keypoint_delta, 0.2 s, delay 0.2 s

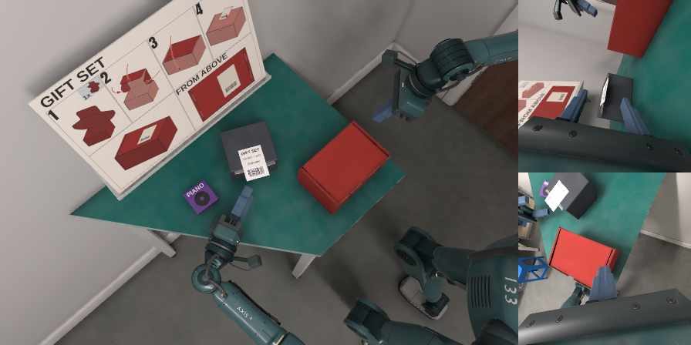R 259 877 438, -42 90 -10, 20 20 96, 0. L -38 966 277, 42 0 91, 0 100 0, 60. Base. Camera 1045, -1 94 33, 100 1 0

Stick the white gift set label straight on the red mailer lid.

R500501500499498495501500504 L509503530502458501502538499
